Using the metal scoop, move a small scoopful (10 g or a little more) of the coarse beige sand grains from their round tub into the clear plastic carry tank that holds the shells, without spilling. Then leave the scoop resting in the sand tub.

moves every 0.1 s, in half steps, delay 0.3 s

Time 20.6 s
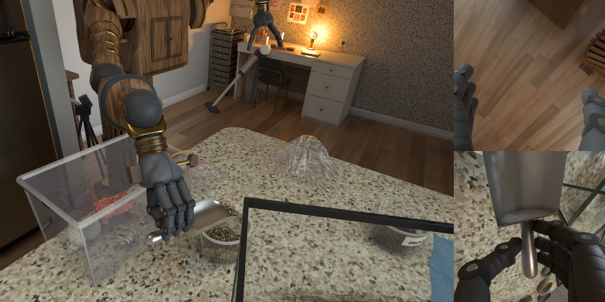C530 R481609355530582452565445447012t500483645i523512645m500513645r477514646e422574457 L549571620519597483402518493126t500576645i523426647m500426647r477426647e502508708

R499498502t500527486i500486494m500486494
hold
hold
R500498500
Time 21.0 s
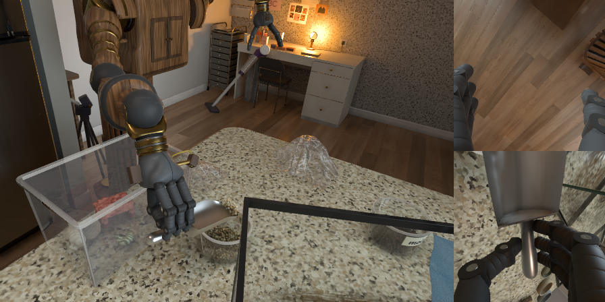C530 R481609355530582452565445447012t500483645i523512645m500513645r477514646e422574457 L549571620519597483402518493126t500576645i523426647m500426647r477426647e502508708

hold
hold
hold
hold
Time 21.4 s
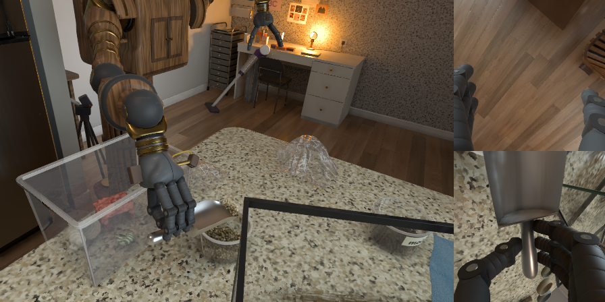C530 R481609355530582452565445447012t500483645i523512646m500513646r477514646e422574457 L549571620519597483402518493126t500576645i523426647m500426647r477426647e502508708

hold
R497496503
L497498503
L500500500
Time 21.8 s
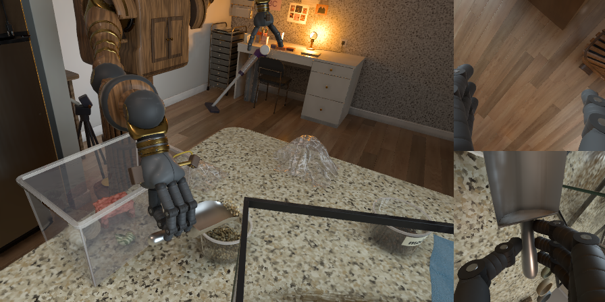C530 R481610355530582452565445447012t500483645i523512646m500513646r477514646e422574457 L549571620518597483402518493126t500576645i523426647m500426647r477426647e502508708

L503500497
hold
R498498499
R497496501
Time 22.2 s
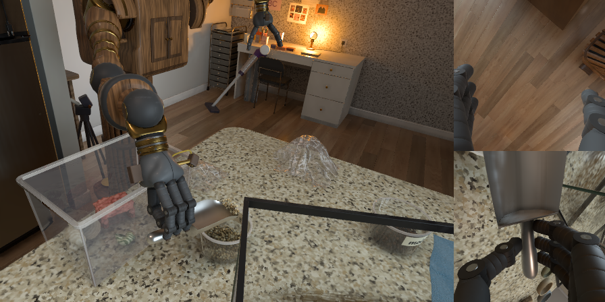C530 R481609355530582452565445447012t500483645i523512646m500513646r477514646e422574457 L549571621519597483402518493126t500576645i523426647m500426647r477426647e501508708

hold
R501498503
hold
hold
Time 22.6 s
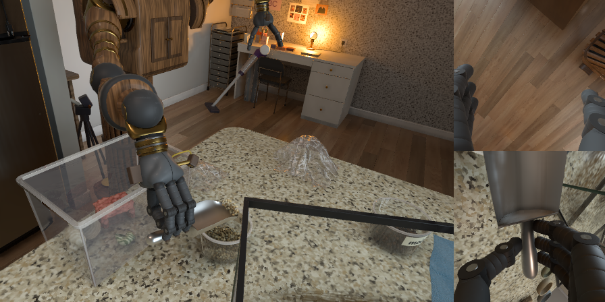C530 R481609355530582452565445447012t500483645i523512646m500513646r477514646e422574457 L549571620519597483402518493126t500576645i523426647m500426647r477426647e501508708

hold
hold
hold
hold
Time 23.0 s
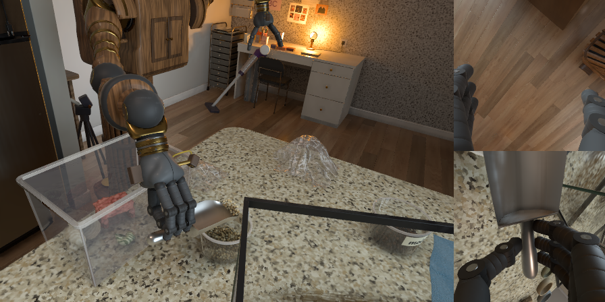C530 R481609355530582452565445447012t500483645i523512646m500513646r477514646e422574457 L549571620519597483402518493126t500576645i523426647m500426647r477426647e502509708

R499498502
R504498502 L499500502
R506498502500500500500
R513500510492498514500
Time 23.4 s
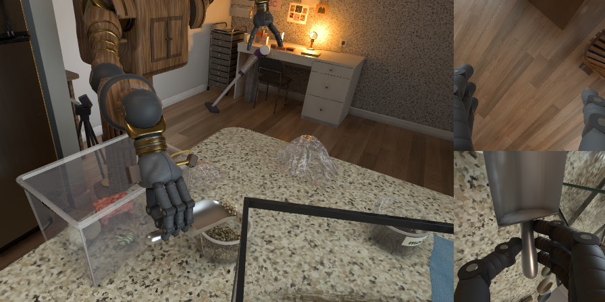C530 R480609355530582451565445447012t500483645i523512646m500513646r477514646e421574457 L549571620519597483402518493126t500576645i523426647m500426647r477426647e502509708

R523504518480492533500
R535492525468490545500 L499500502
R542476530458492550500
R541464532452492549500
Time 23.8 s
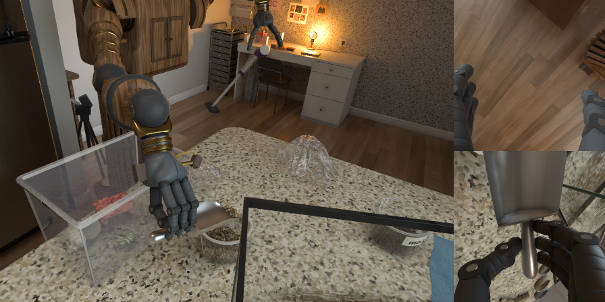C530 R482610356524582448570448451012t500483645i523512646m500513646r477514646e423574458 L549571620519597483402518493126t500576645i523426647m500426647r477426647e502510708

R542460535450492548500 L500498500
R543464537449492546500 L499498497
R545466542448490543500
R547472548449490540500
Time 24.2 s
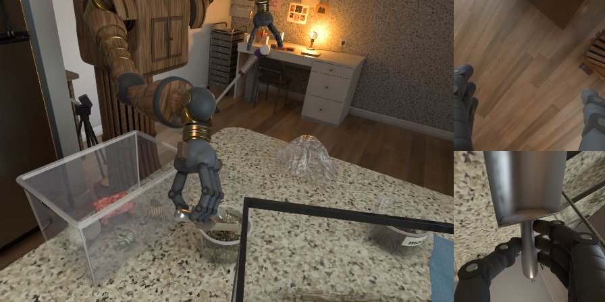C530 R491604362501566425589465471012t500483645i523512646m500513646r477514646e434582467 L549571621519597483402518493126t500576645i523426647m500426647r477426647e501508708

R546478551452490538500
R541486552452490537500
R540492551453490535500
R533500546457494530500
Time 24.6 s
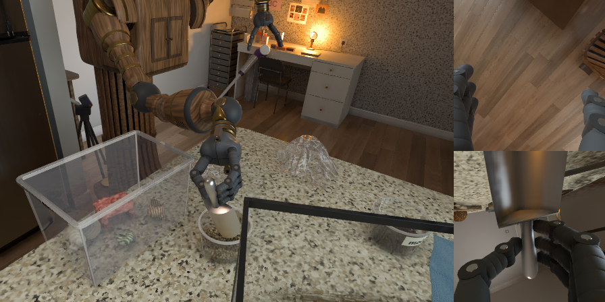C530 R501597371491531405598487487012t500484645i523512646m500513646r477514646e441593479 L549571620519597483402518493126t500576645i523426647m500426647r477426647e501507708

R526504541463496526500t500528485r500483492
R522506535467498523500
R520508534467498521500
R518516529472498516500
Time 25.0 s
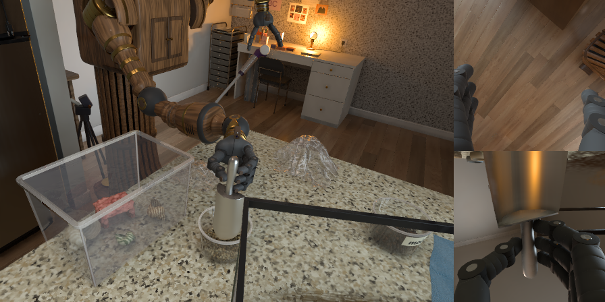C530 R509595381494497400599509493012t500484645i523513646m500513646r477514646e444600490 L549571620519597483402518493126t500576645i523426647m500426647r477426647e502509708

R512528522479498513500
R508530516485498509500
R505530513491498505500
R508524512
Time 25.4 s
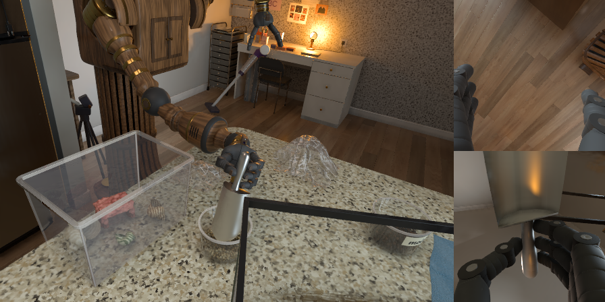C530 R514598388497475403597522492012t500484645i523513646m500513646r477515646e446602494 L549571621519597483402518493126t500576645i523426647m500426647r477426647e502509708

R509518515503500499500
R505506509511502494500
R497498497520504489500
R488492488523502486500
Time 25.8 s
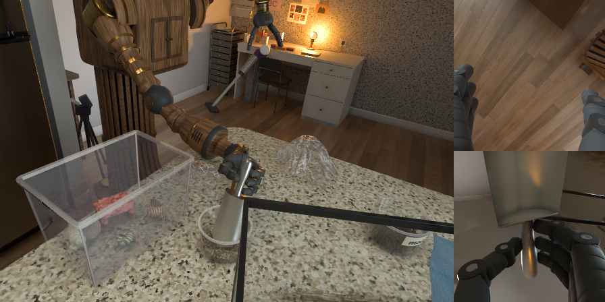C530 R516605391500470405597524492012t500484645i523513646m500513646r477515646e448600495 L549571620519597483402518493126t500576645i523426647m500426647r477426647e502509708

R485492483521500485500
R487494479521502485500
R492492477521502487500
R492494477521500487500
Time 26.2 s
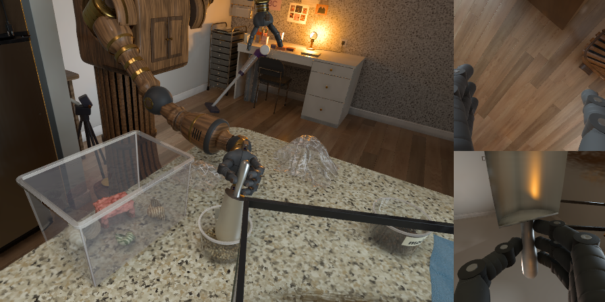C530 R514605390496484401598517493012t500484645i523513646m500513646r477515646e448601496 L549571621519597483402518493126t500576645i523426647m500426647r477426647e502509708

R486494477521500487500
R477494473521500485500
R472494469525502482500
R473498465528502479500
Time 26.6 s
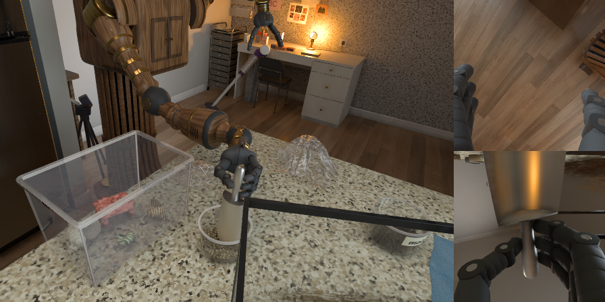C530 R513604385494500400600508494012t500484645i523513646m500513646r477515646e446601494 L550571620518597483402518493126t500576645i523426647m500426647r477426647e502509708

R474498463531502478500
R472500463531504478500
R470500464531506476500
R465502464533508473500
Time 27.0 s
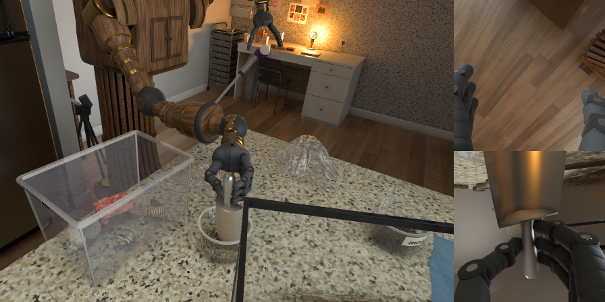C530 R507604378495520402600495493012t500484645i523513646m500513646r477515646e443600489 L549571620519597483402518493126t500576645i523426647m500426647r477426647e502509708

R463504465534510471500
R464506468536512471500
R464510468536512471500
R463510470536512470500
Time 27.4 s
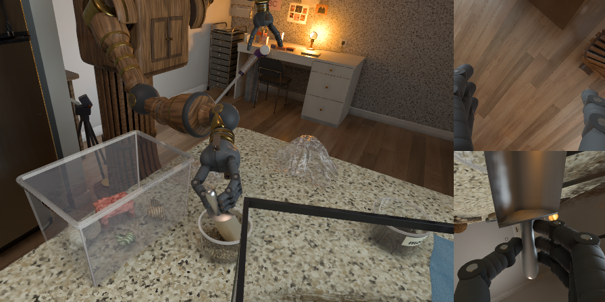C530 R500605370496543410597478485012t500484645i523513646m500513646r477515646e440595480 L549571620519597483402518493126t500576645i523426647m500426647r477426647e502509708

R462514471537510468500
R464516472538506466500
R466518473538504466500
R469512476539504464500
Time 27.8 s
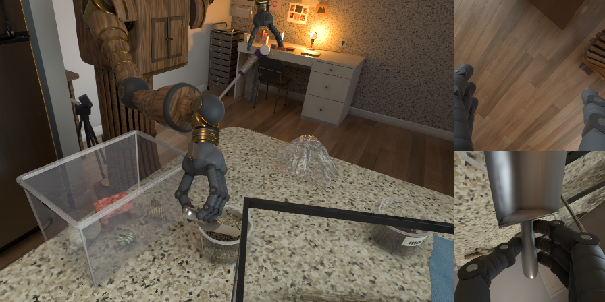C530 R492608363501566425588464469012t500484645i523513646m500513646r477515646e436587471 L549571620519597483402518493126t500576645i523426647m500426647r477426647e502509708

R469506481537506463500
R469488487533510466500
R468472493530512469500
R477474497519508480500
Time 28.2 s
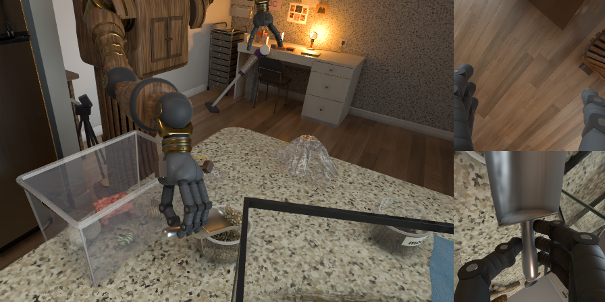C530 R485612358518583446575453453012t500484645i523513646m500513646r477515646e429577461 L549571620519597483402518493126t500576645i523426647m500426647r477426647e502509708

R491488501508504492500
R500498500
hold
R499496502
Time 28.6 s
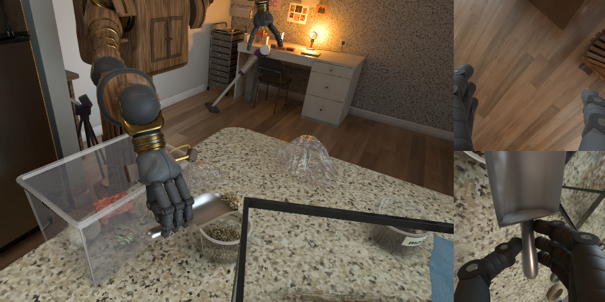C530 R480608357530586460562450440012t500484645i523513646m500513646r477515646e423569456 L549571620519597483402518493126t500576645i523426647m500426647r477426647e502509708

R496498500
hold
hold
hold
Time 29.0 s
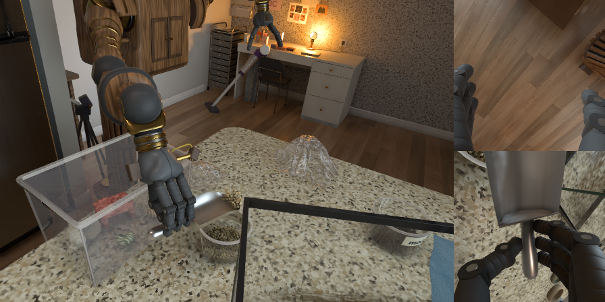C530 R481608357530586460562450440012t500484645i523513646m500513646r477515646e424568456 L549571621519597483402518493126t500576645i523426647m500426647r477426647e501508708

R503496503
R505496504
R506498502
R502498501
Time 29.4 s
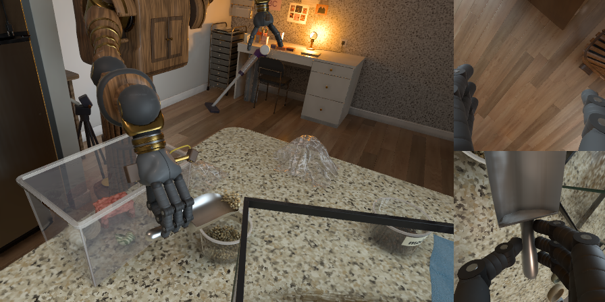C530 R480608357530586460562450440012t500484645i523513646m500513646r477515646e423569456 L549571620519597483402518493126t500576645i523426647m500426647r477426647e501507707

hold
hold
R478482502506500492500
R454464502511502483500
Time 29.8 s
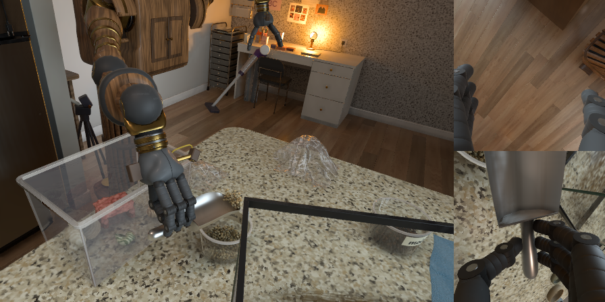C530 R481608357530586460562450440012t500484645i523513646m500513646r477515646e424568456 L549571620519597483402518493126t500576645i523426647m500426647r477426647e502509708

R428448501515500478500
R411438500518496477500
R408432499513490484500
R417434496502486494500
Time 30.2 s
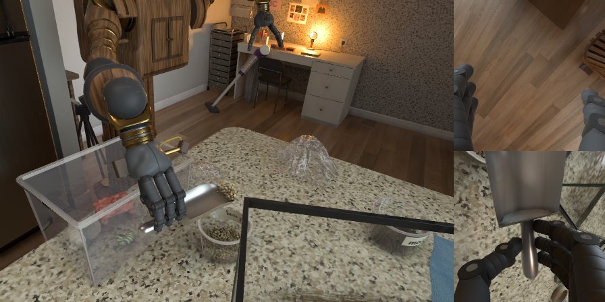C530 R475604357536586464558449436012t500484645i523513646m500513646r477515646e418570454 L550572620518597483402517493126t500576645i523426647m500426647r477426647e502509708

R422436496494482504500
R420438499486478514500
R418438505476476522500i500487494r500483493
R424438512466476529500
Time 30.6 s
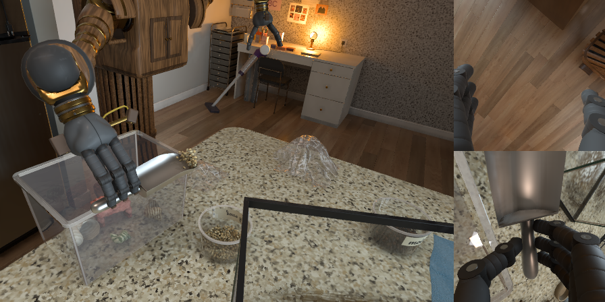C530 R455590356546584472559447438012t500484645i523513646m500513646r477515646e402566450 L549571620519597483402518493126t500576645i523426647m500426647r477426647e502510708

R444444520461480536500
R469454528462486540500
R495466533463492543500
R513474536463498543500 L502500501
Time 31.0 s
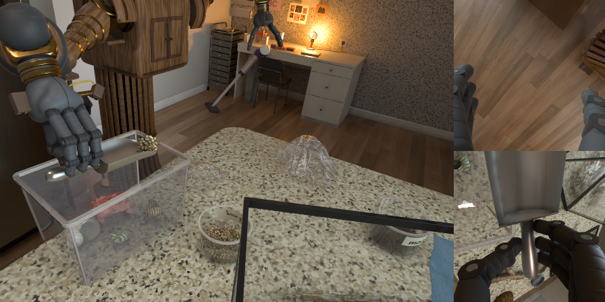C530 R439576358535585461578450462012t500484645i523513646m500513646r477515646e387564450 L549571620519597483402518493126t500576645i523426647m500426647r477426647e502510708

R525480539461500542500
R529486540461502542500
R533492540463502543500 L501500498
R539492542464502541500
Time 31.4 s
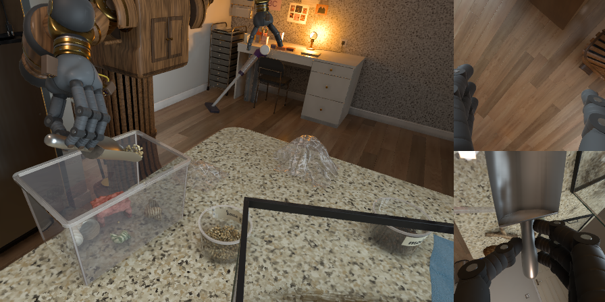C530 R439569364510577437593470478012t500484645i523513646m500513646r477515646e379568452 L549571621519597483402518493126t500576645i523426647m500426647r477426647e501509708

R546494547462502539500
R546496547463502537500
R542500545466502536500
R542500541469500533500
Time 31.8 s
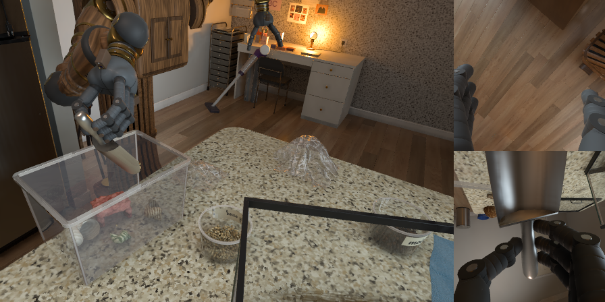C530 R446567373489555418598495483012t500484645i523513646m500513646r477515646e390582456 L549571620519597483402518493126t500576645i523426647m500426647r477426647e501507708

R540500538470500531500
R538500539470502531500
R539498542470502531500
R540498540470502531500
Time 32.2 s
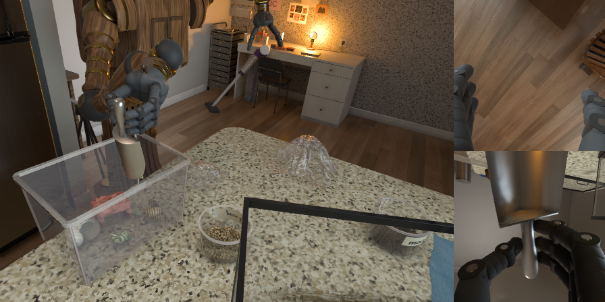C530 R455566382478529407597516482012t500484645i523513646m500513646r477515646e405598468 L549571620519597483402518493126t500576645i523426647m500426647r477426647e502509708

R539496538470500531500
R537498537471500529500 L498498499
R532500533474500526500
R521498528478500521500
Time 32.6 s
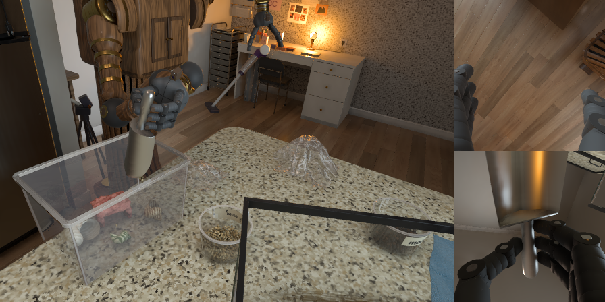C530 R465566391473502404591533475012t500484645i523513646m500513646r477515646e416609482 L549571621519597483402518493126t500576645i523426647m500426647r477426647e502509708

R515496521485498515500
R512500512489498511500
R511502505
hold
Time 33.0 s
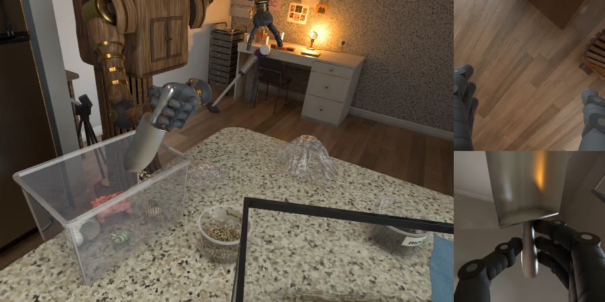C530 R470565398475480405584544468012t500484644i523513646m500513646r477515646e419615492 L549571620519597483402518493126t500576645i523426647m500426647r477426647e502509708

R500498500499500502500
R496498500
R493498501
hold
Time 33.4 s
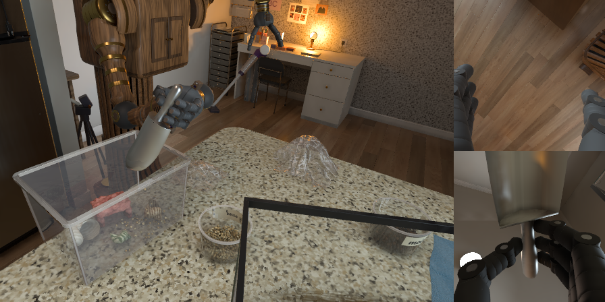C530 R473566399476476406583546467012t500484644i523513646m500513646r477515646e420616494 L550571620519597483402518493126t500576645i523426647m500426647r477426647e502509708

hold
R500498500
hold
hold
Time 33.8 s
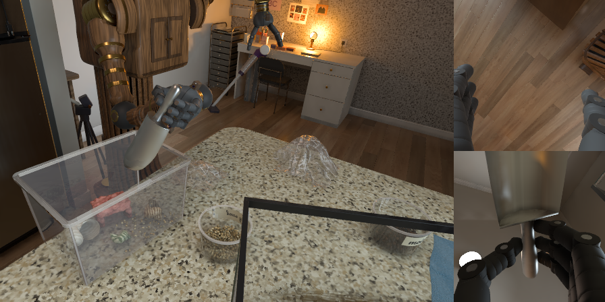C530 R472565399477476406582547467012t500484644i523513646m500513646r477515646e419616494 L549571620519597483402518493126t500576645i523426647m500426647r477426647e502509708

R499478487508500492500
R500456470516502483500
R501436451524502473500
R504428437532500465500
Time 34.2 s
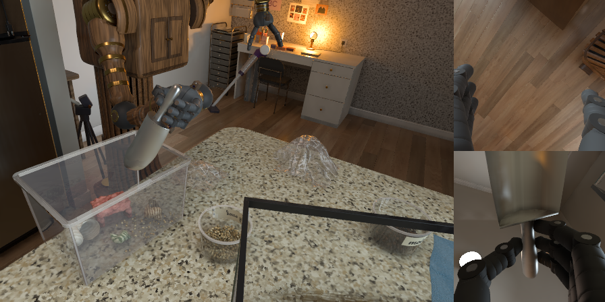C530 R472565398476477406583546468012t500484644i523513646m500513646r477515646e419616494 L549571620519597483402518493126t500576645i523426647m500426647r477426647e502509708

R508434428538498461500
R513450425541498458500
R524474426540498456500
R532502427538496455500
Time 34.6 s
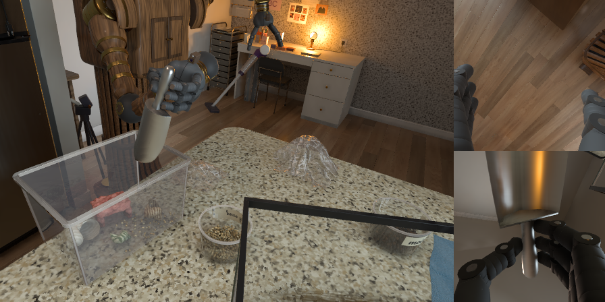C530 R473552386473501404591532475012t500484644i523513646m500513646r477515646e429604482 L549571620519597483402518493126t500576645i523426647m500426647r477426647e502509708

R536536435534492455500
R534562445526490457500
R528582459517488459500
R523594471511490463500
